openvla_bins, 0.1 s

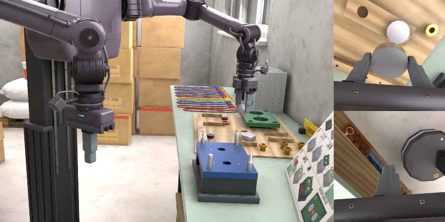R -179 108 835, -3 97 26, -86 -16 49, 0. L 300 -16 1411, -3 97 25, 33 25 -91, 59. Base. Camera 491, 3 -97 -26

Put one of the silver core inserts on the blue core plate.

128 128 128 128 128 128 1 120 128 110 128 128 128 116 128 128 128
